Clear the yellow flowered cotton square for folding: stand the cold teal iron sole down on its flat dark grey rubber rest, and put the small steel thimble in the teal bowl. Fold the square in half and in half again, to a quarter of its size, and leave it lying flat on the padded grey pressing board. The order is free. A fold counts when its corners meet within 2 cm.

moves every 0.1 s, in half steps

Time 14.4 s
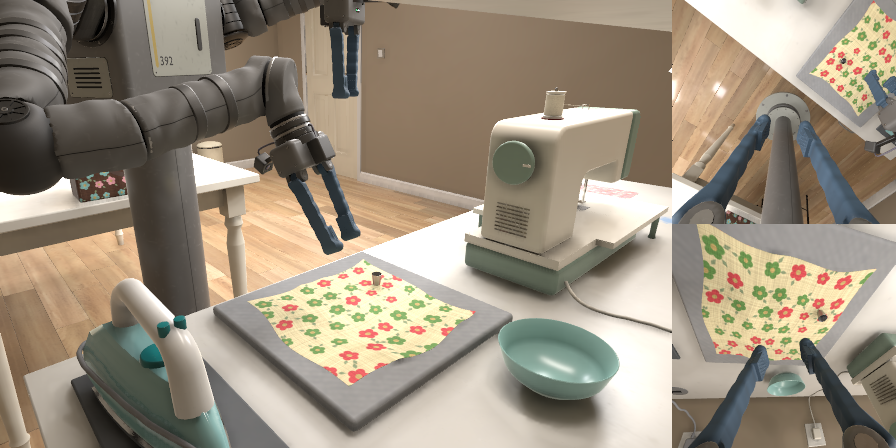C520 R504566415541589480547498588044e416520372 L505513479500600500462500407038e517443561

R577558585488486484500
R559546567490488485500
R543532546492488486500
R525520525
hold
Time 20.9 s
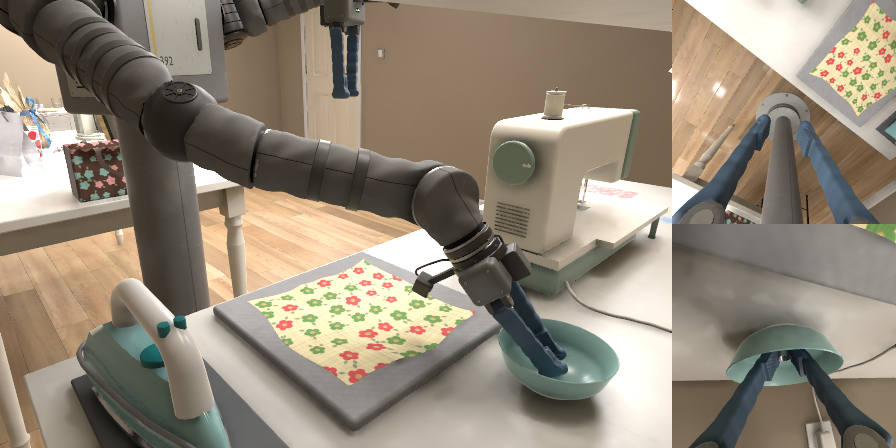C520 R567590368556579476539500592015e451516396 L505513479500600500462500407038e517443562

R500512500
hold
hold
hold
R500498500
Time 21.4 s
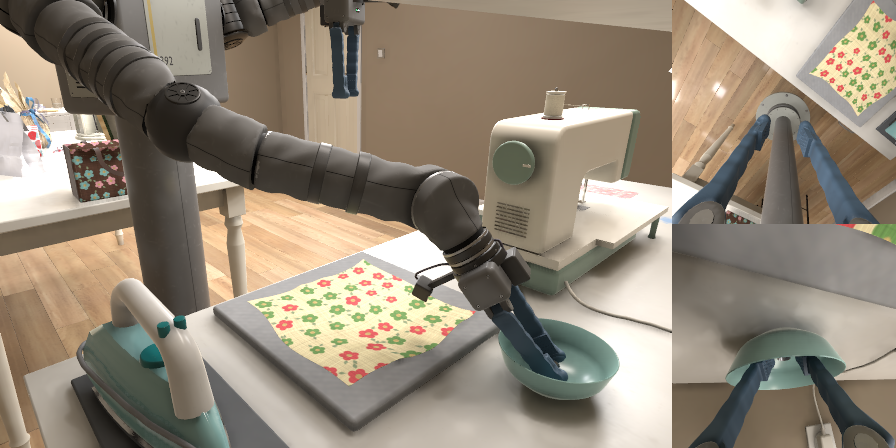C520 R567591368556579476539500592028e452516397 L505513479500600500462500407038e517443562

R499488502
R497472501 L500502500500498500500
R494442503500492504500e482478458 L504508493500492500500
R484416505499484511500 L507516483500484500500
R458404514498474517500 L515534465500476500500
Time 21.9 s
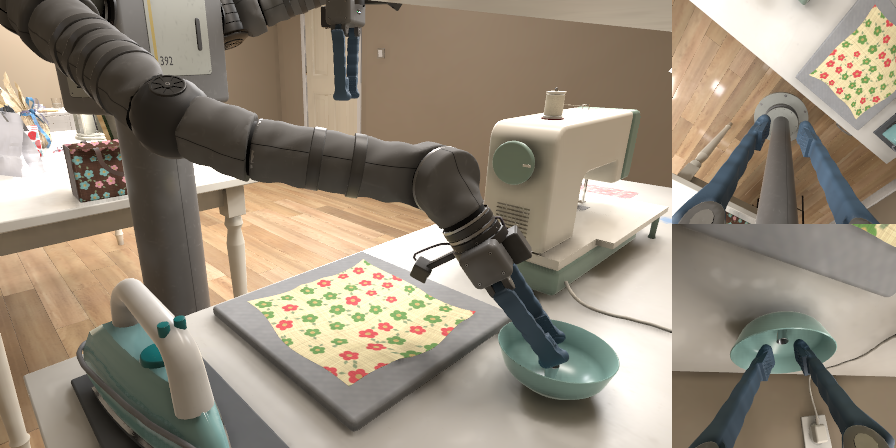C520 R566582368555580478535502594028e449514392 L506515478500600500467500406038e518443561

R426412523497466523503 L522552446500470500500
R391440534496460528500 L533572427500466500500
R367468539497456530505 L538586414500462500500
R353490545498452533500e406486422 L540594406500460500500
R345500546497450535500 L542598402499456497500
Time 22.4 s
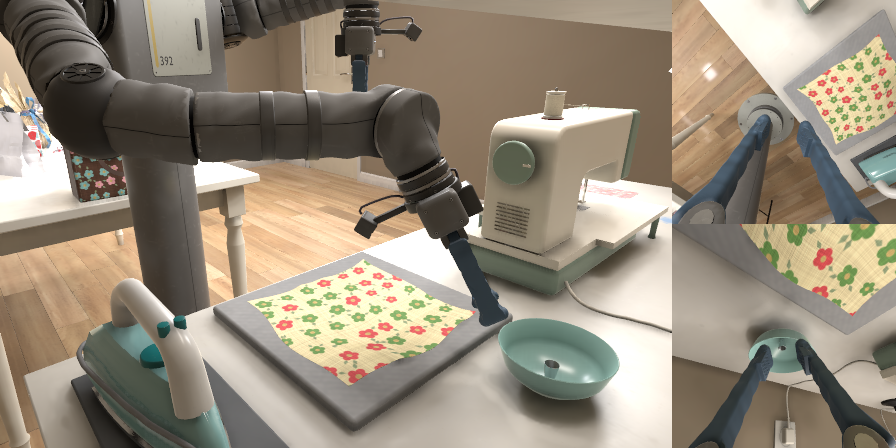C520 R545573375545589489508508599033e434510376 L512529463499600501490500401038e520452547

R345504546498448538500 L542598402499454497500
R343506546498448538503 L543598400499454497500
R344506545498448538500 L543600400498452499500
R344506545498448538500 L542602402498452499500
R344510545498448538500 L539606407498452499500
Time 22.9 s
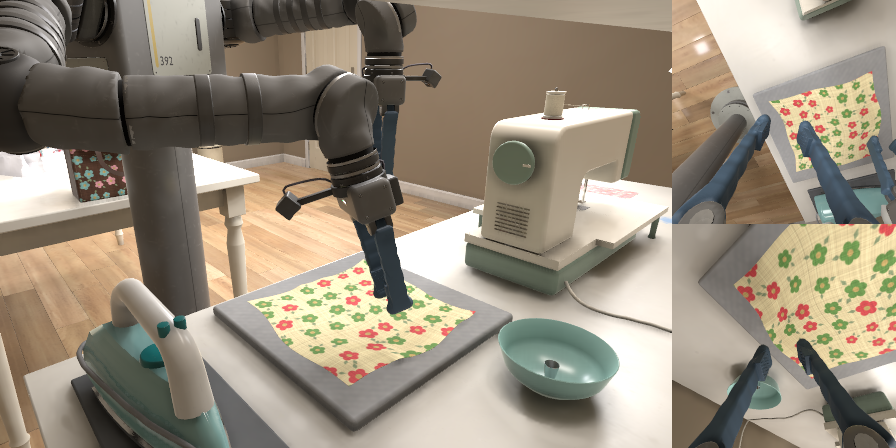C520 R515573384525597498472509596036e419506366 L520549444499600501522501402038e518466527

R346514544497450535500 L539610412499454497500
R357526541498454533500 L536616417499456497500
R373536536497458530503 L534618425497458496500
R403536527498462529500 L529614434497460496500
R430530519498468524500 L524604447497462496500
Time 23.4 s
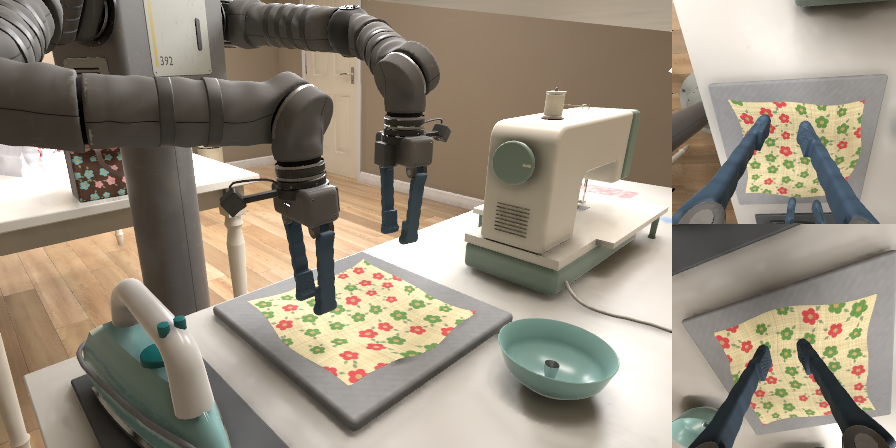C520 R490578391506600500444503583036e409504361 L527571429499600501548501413038e509483508

R460518510499478518500 L518582459499466497500
L514558471498472499500
L510532482498482499500
L505516491
hold
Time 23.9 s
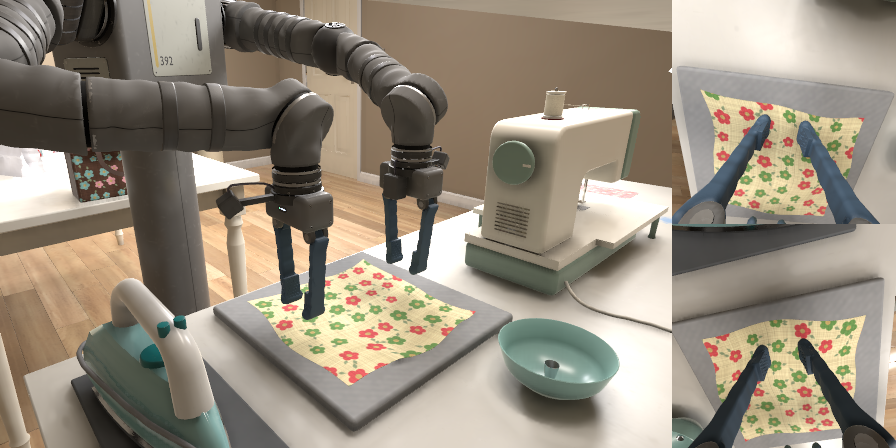C520 R487580392500600500439500579039e410505362 L529580424499600500561501421038e501492499

hold
hold
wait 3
R496506498 L500512500
R493516496 L498524499
R489532492 L496544500
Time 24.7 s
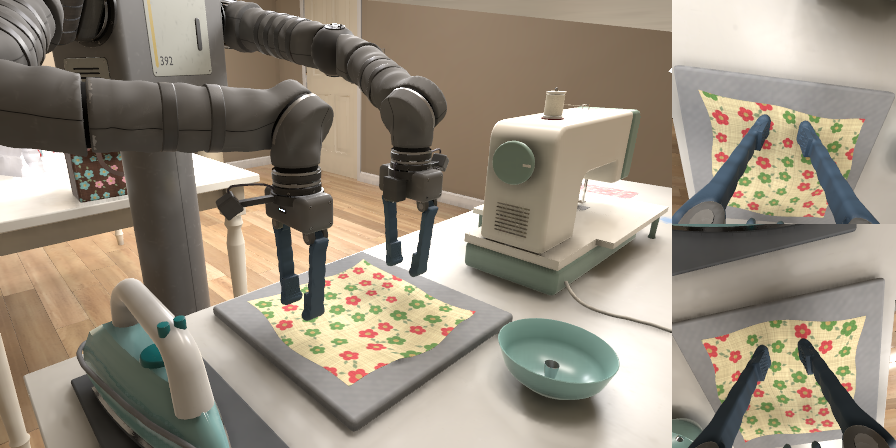C520 R487581392500600500439500579039e409505362 L529581424500600500561500421038e500493499

R483544489 L496554498
R483546489 L496550500
R485540490 L498538499
R490530493 L498522499
R496522495
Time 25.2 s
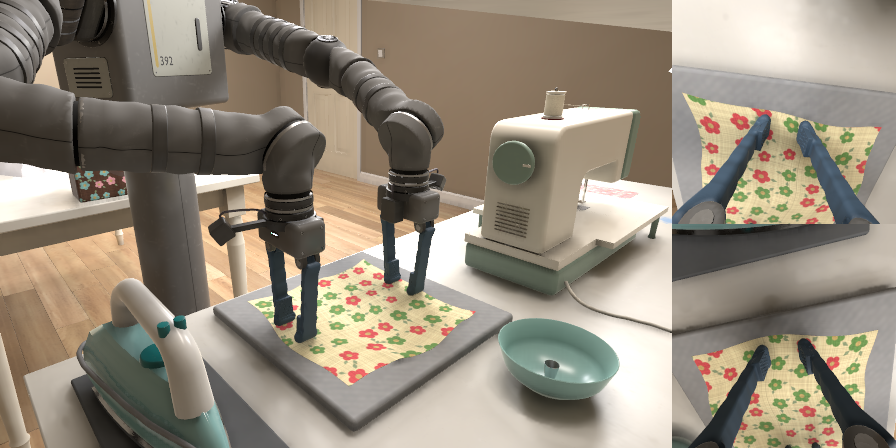C520 R484588390500600500439500579039e407508362 L528589424500600500561500421038e496498496

hold
R500508500
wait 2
R500508500500500500491 L502508501500498500493
R500508500500500500490 L501508503500498500490
R502508501500500500490 L503508504500500500490
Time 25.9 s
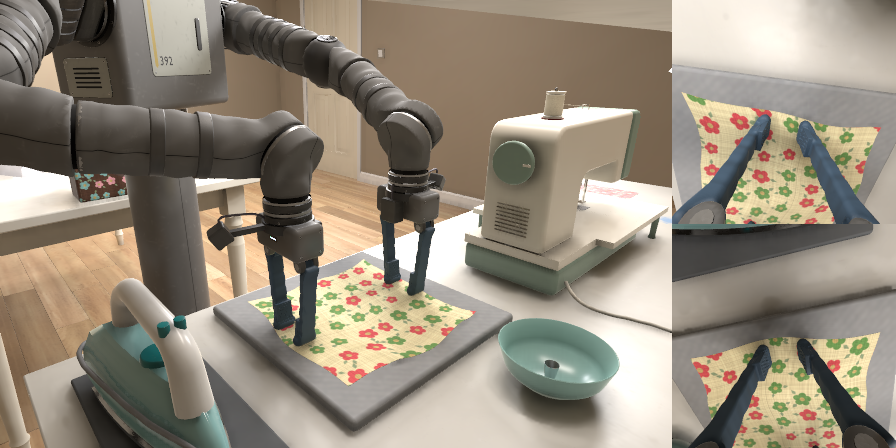C520 R484589390500600500439500579030e406508362 L528589424500600500562500421033e496498496

R502510501500500500490
R503508504500500500490 L503508504500500500490
R503510504500500500490 L504508505500500500490
R503510504500500500490 L504510505500500500490
R503510504500500500490 L506510506
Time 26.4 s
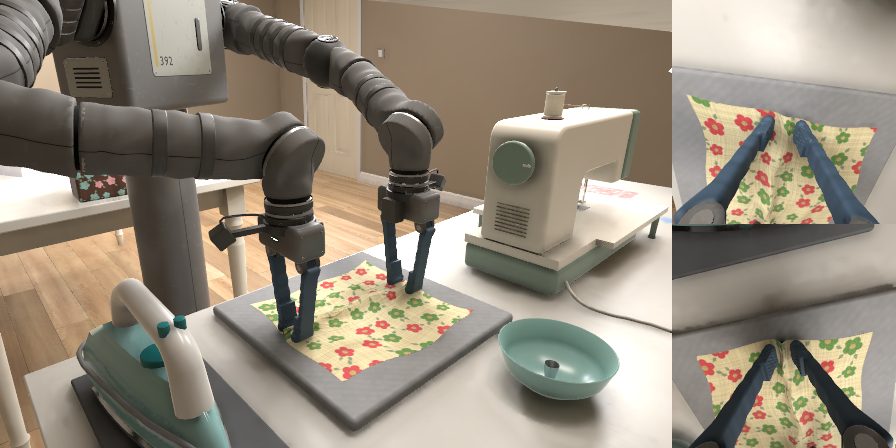C520 R484590390500600500439500579015e407508362 L529590424500600500561500421021e496498497

R503510504500500500491
R504508502499500502494 L504510505500500500491
R502508501499500502495 L504510505500500500491
hold
R500506500500500500500 L504506502500500500495
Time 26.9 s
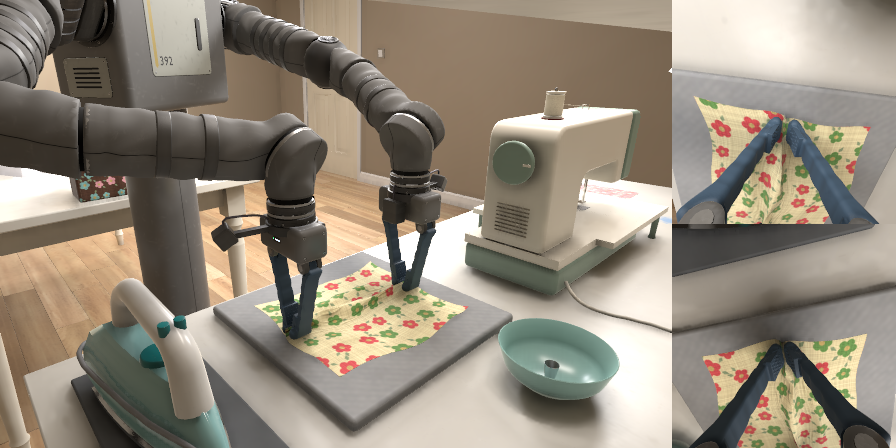C520 R485590390500600500439500579002e408509363 L529590425500600500561500421003e496498497

hold
L501506503
hold
hold
hold
R502498496 L504498497
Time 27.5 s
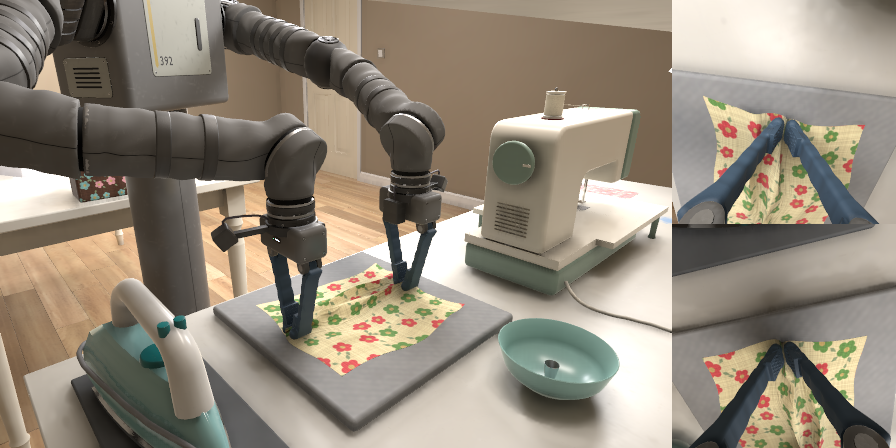C520 R485590390500600500439500579002e407509363 L529590425500600499561499421002e497498497

R507488490 L507488490499500497500
R516468479 L516468479496500495500
R523444469 L526444469490498493500
R529422463 L532422463489500492500
R531408460 L534408459487500491500
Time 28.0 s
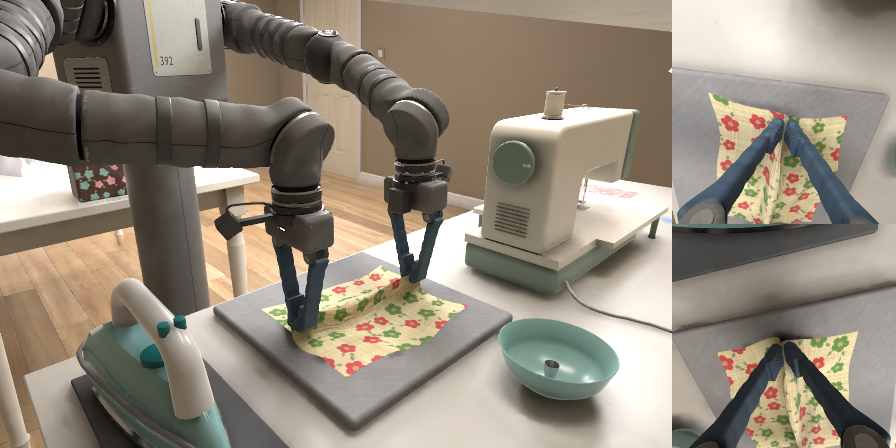C520 R488584386500600500439500579002e409506362 L532584421503600496561495421002e497495496

R528398465 L529396463
R523394469 L523392469
R517396477 L517394477
R511402483 L511402483502500501500
R507422490 L507422490
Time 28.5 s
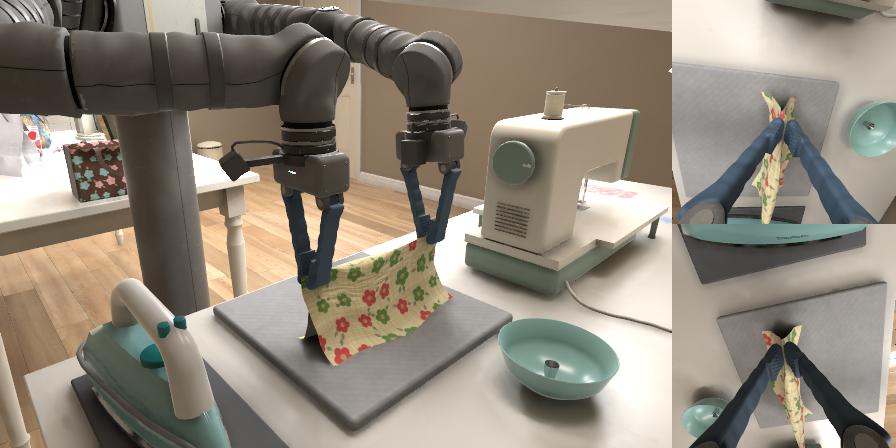C520 R492564381500600500439500579002e411496360 L537564415506600492561490421002e498484495

R506444494 L504444493
R504470497
L503486499
R500496500
hold
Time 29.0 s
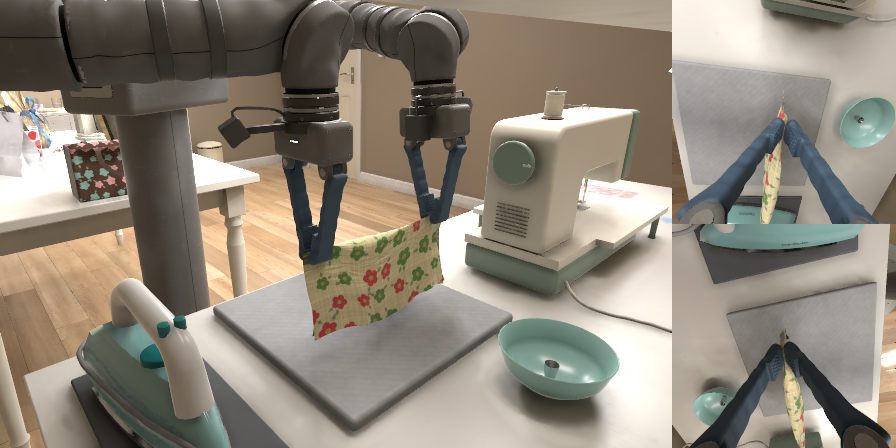C520 R493557380500600500439500579002e412493359 L538556414505600493561491421002e497480493

hold
L500500500
hold
hold
hold
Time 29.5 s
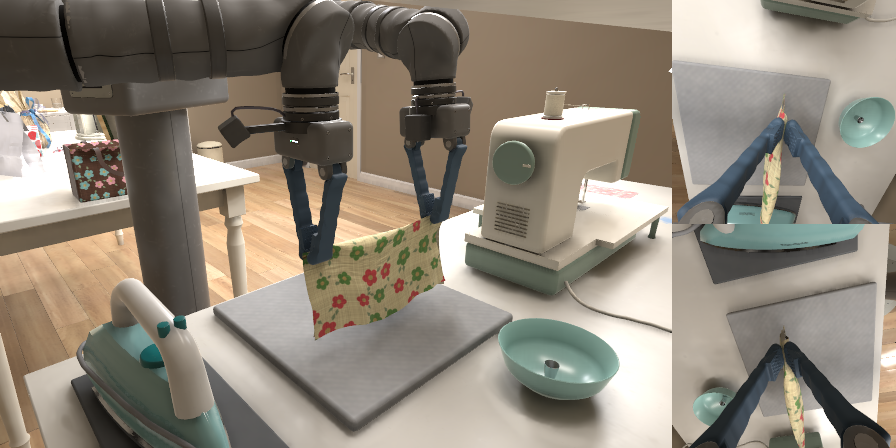C520 R493557380500600500439500579002e412493359 L538556414505600493561491421002e497480493

R498510504 L498510504
R493522508 L493524508502500501500
R484540521 L483540523505500503500
R472550535 L471550537508500507500
R455548557 L454546559510500507500e551516562
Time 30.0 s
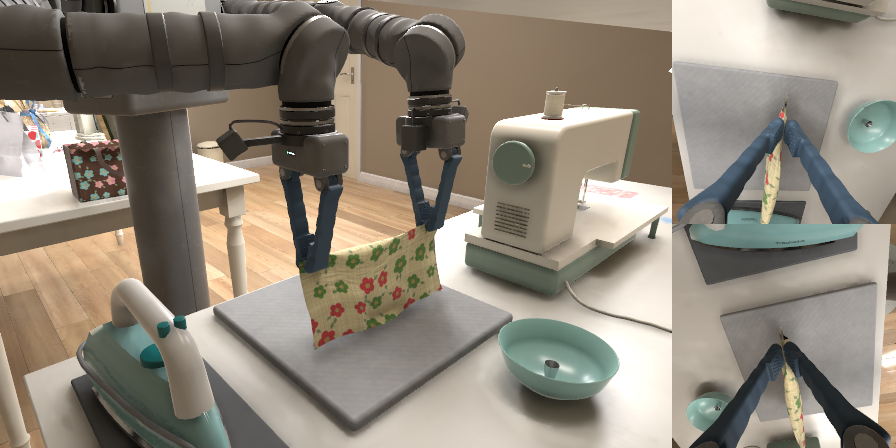C520 R491561382500600500439500579002e411495359 L536561417504600495561493421002e499482495

R441538575 L440538577510500510500
R432532588 L431532590
R428532591 L427532592506500506500
R429542589 L427542592
R433554586 L432552588
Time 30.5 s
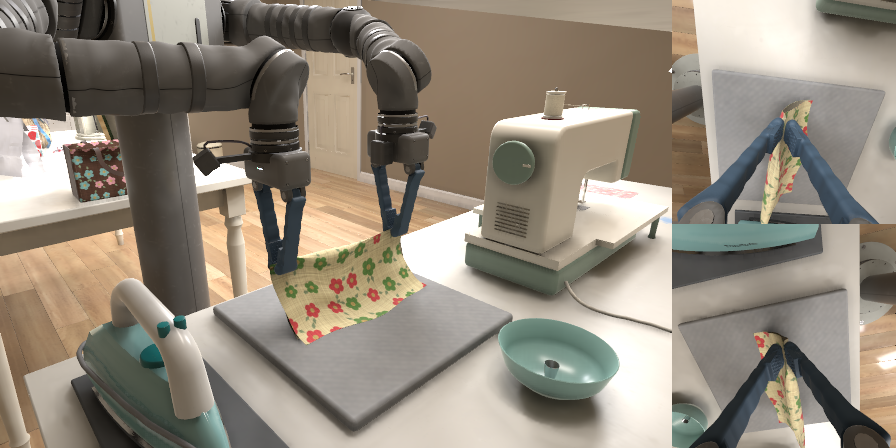C520 R479569398500600499439501579002e405498358 L523569432501600499561499421002e511483513

R438562580 L435564581
R442570573 L442570573
R448572565 L448574565
R455572557 L455572557
R464560544 L463560546
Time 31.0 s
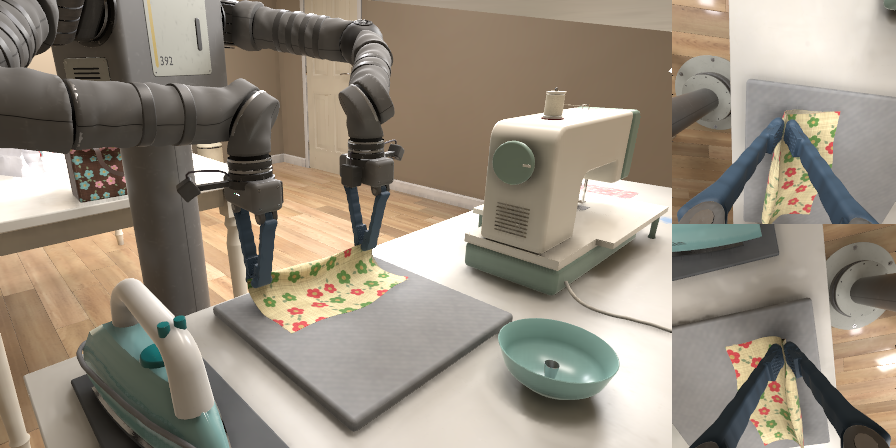C520 R468582412500600500439500579002e403505360 L512582447500600500561500421002e516489525

R475544534502500501526 L473546533500500500526
R484526521 L483526518
hold
hold
hold
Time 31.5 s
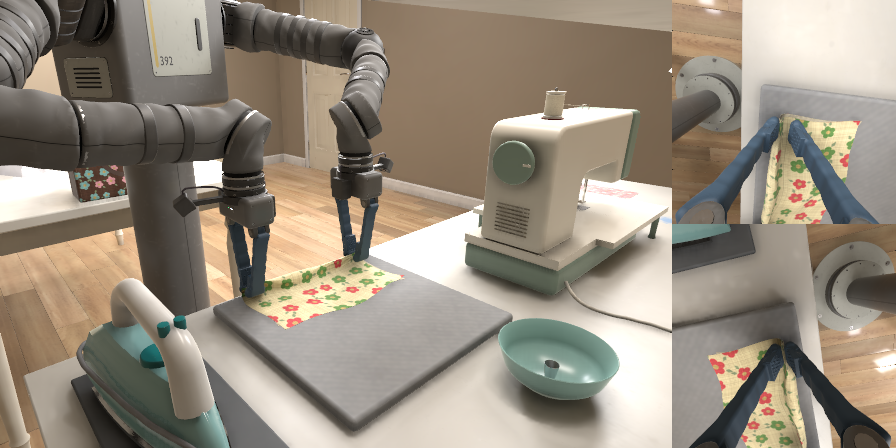C520 R464588417500600500439500579011e403509362 L509588451500600500561500421025e516492529

hold
hold
hold
R501494498 L500496500
R502484496500496500500 L502490501500502500500
R503464495500478500500 L501476503501520498500e504486505
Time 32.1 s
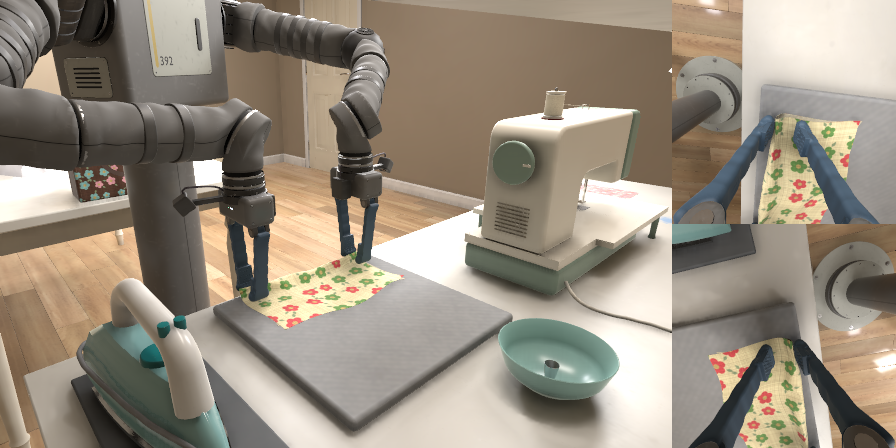C520 R464587416500600500438500579028e403509362 L509587451500600500561500421028e517492529

R507448495500456500505 L499462502500542496500
R526438489500430500500 L494446499499566493500
R550438484500412500513 L488438493499584490514
R577454480500396500500 L471444478500598488500
R597474477500388500521 L454460459500606488526
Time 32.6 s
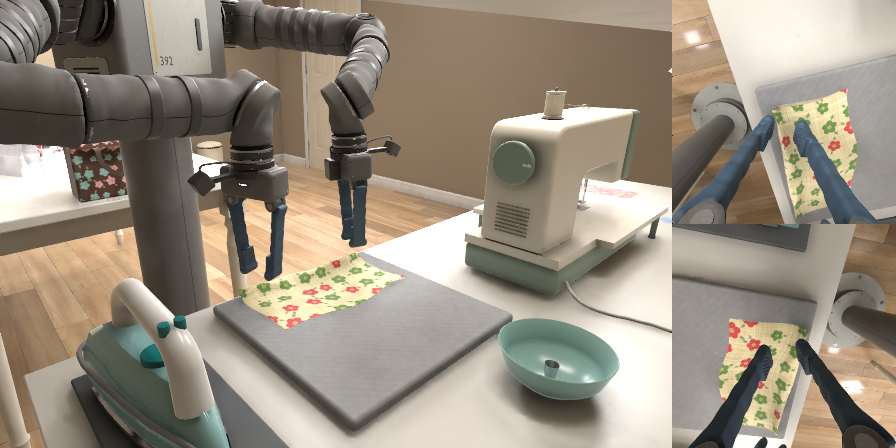C520 R470577414500600500411500545040e407504361 L507578450505600498524497403028e518484529

R609488475500382500500 L438478443500612488500
R614498478500380500505 L433494439499614486500
R614506491500382500500 L433506439498610487500
R607514508499388497500 L438514441498604487500
R588520527499400497500 L448518449499592490500
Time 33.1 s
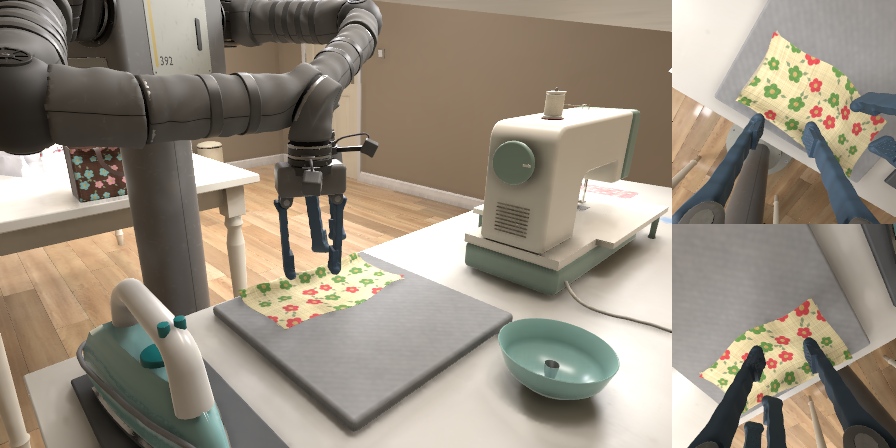C520 R492576411499600500405499469054e421507367 L495576439510599492452498413054e514478517

R569522537499416497500 L457518458499578490500e480504462
R545520538499444497500 L469514469499554493500
R529516530 L479512480
R515510518 L488506489
R507506508500496500500
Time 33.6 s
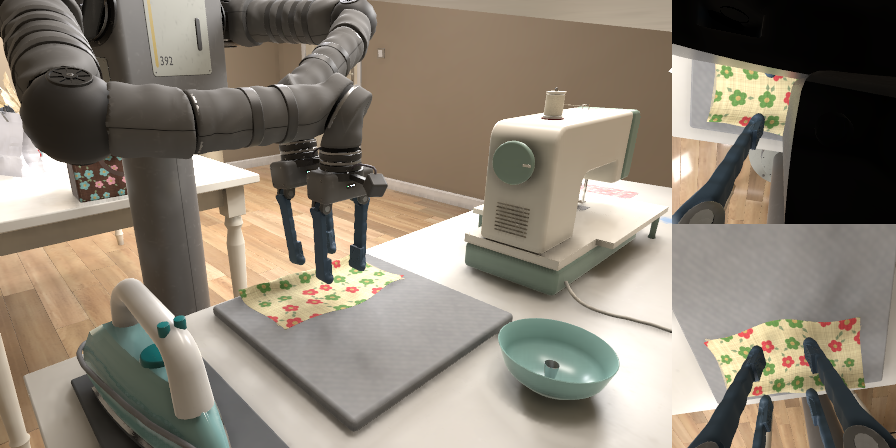C520 R501579417500600500423500436054e430511374 L489579433511599488424500435054e511478511

hold
hold
hold
R498512504 L499508502
R499526506500502500500 L500516504
R496544511500504500500 L500532509500502500500
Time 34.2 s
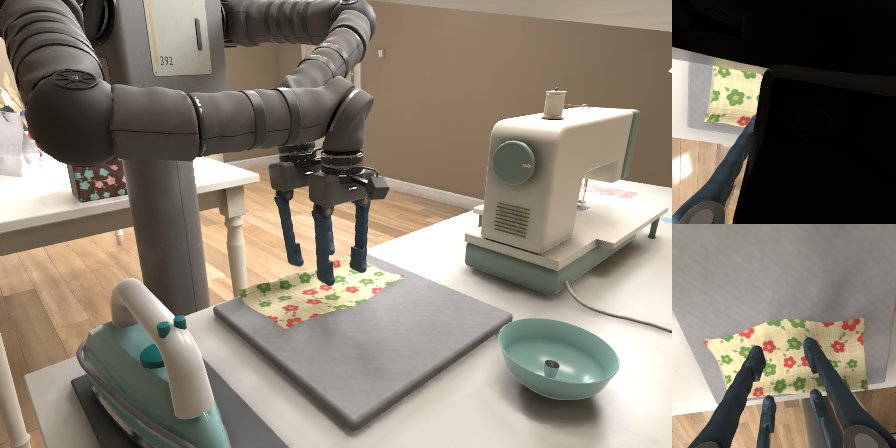C520 R502581418499600500423500436054e430512375 L489580433511599487424500435054e510479511

R495554513 L498544512500504500500
R496550511e491534516 L498546512
R496538507 L499542511
R499522502 L499532506500502500500
L500522504
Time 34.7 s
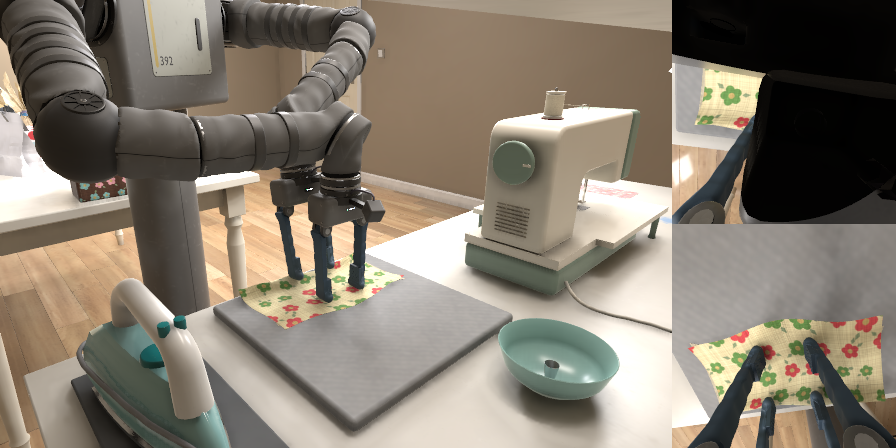C520 R501589420499600500423500437054e430517377 L488588435511599487422500437054e510484511

L500512500
R498506499500502500500
hold
hold
hold
R500506500500500500490 L503506499500500500490
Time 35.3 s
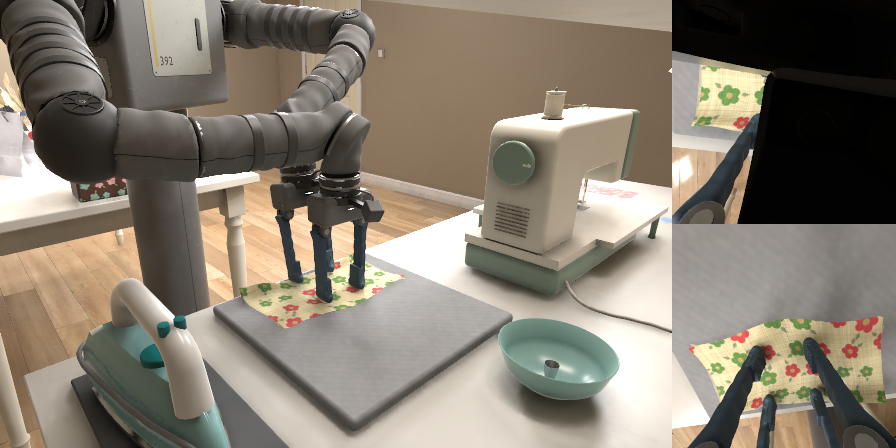C520 R501589420500600500422500437054e429518377 L488589435510599487422500437054e510484511

R501508498500500500490 L503508499500500500490
R501508498500500500490 L504508497500500500490
R502508496 L504508497500500500490
R502508496500500500490 L501508498500500500490
R502510496500500500490 L501510498500500500490
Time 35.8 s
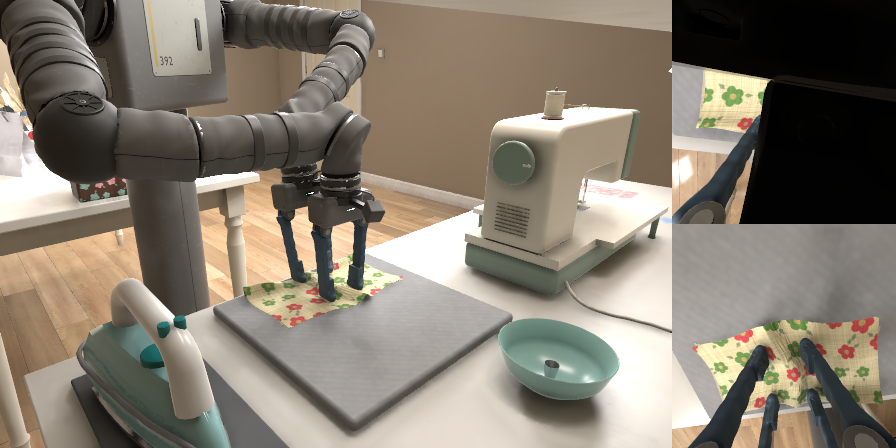C520 R501589419500600500422500437044e429518377 L489589435510599487422500437044e510485511

R502510496500500500490 L502510496500500500490
R502510496500500500490 L504510497
R500510496500500500490 L504510497500500500490
R500510496500500500490 L504510497500500500490
R500510496500500500490 L501510498500500500490
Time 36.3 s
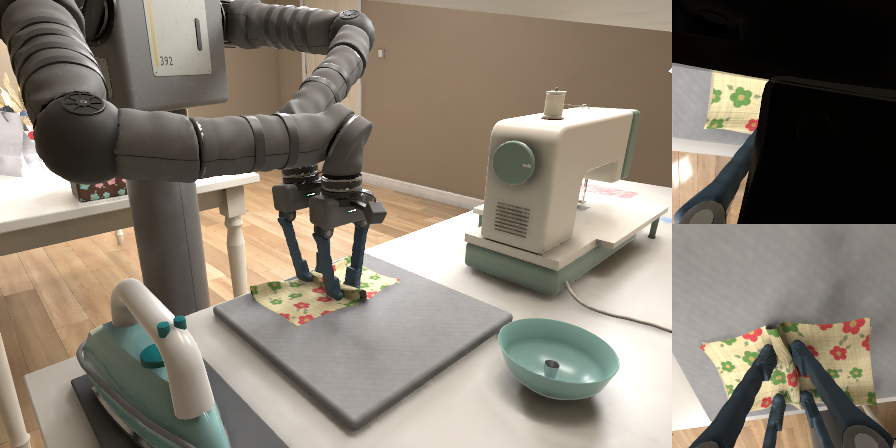C520 R502590419500600500422500437021e430518377 L489589434510599487422500437024e510485511

R500510496500500500490 L503510499500500500490
R501508498500500500492 L501508498500500500492
R501508498500500500494 L500508500500500500492
L500508500500500500494
L499508502500500500494
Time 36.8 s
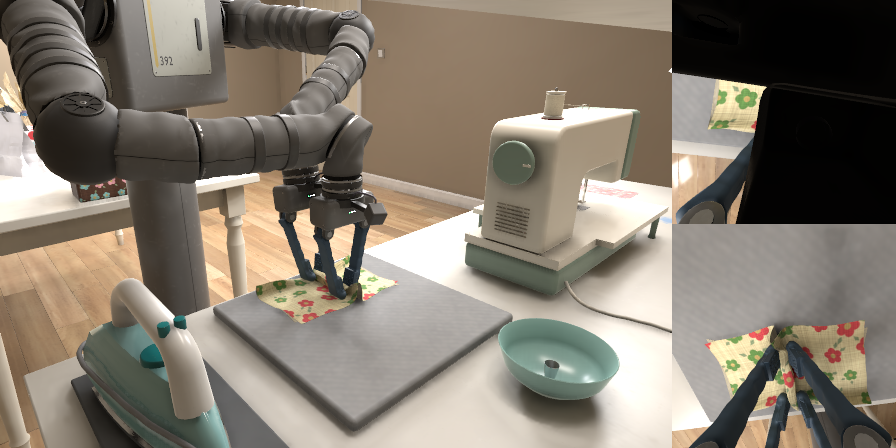C520 R502590419500600500422500437008e429518377 L489589434510599487422500438011e510485511

L499508502500500500495
L501508503500498500495
hold
hold
L499508502502500501500
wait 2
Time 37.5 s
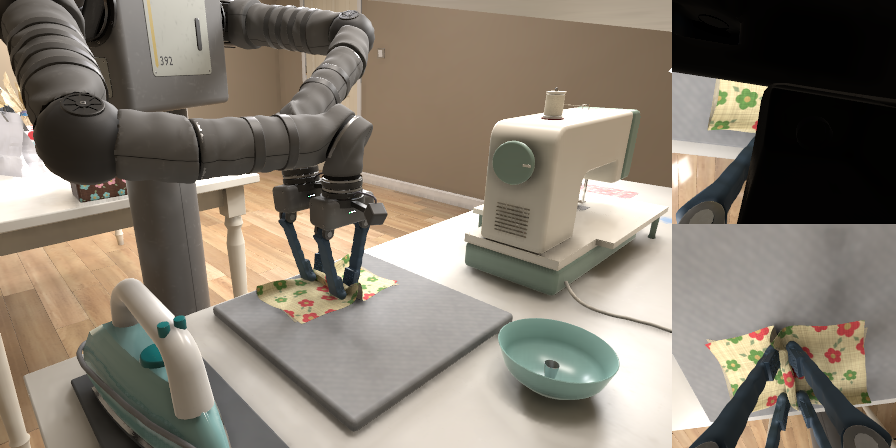C520 R502590419500600500423500437008e429518377 L489589434511599487422500437010e510485510

hold
hold
R503498499 L504498505
R508488502 L510488507
R520466509 L520466513
R533440515 L531440519
